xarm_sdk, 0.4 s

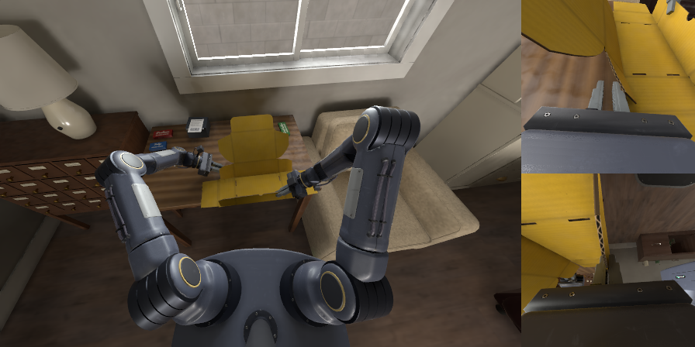R 421 -80 823, -8 74 -67, -99 -13 -2, 3. L 580 188 790, 4 -86 -51, -100 -4 0, 14. Base. Head 0 54. Camera 46 1 1505, 58 0 -81, 0 -100 0
right.set_servo_cartesian([420.8, -80.3, 822.7, -178.3, 47.8, -81.1])
right.set_gripper_position(21)
left.set_servo_cartesian([579.7, 187.6, 789.7, 179.6, -59.6, -87.2])
left.set_gripper_position(110)
base.move(0.0, 0.0, 0.0)
head.move(0.0, 54.4)

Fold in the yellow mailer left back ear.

right.set_servo_cartesian([420.9, -80.0, 822.2, -178.5, 47.8, -81.5])
right.set_gripper_position(1)
left.set_servo_cartesian([519.7, 172.7, 794.7, 178.9, -63.5, -82.1])
left.set_gripper_position(111)
base.move(-0.1, 0.0, 0.0)
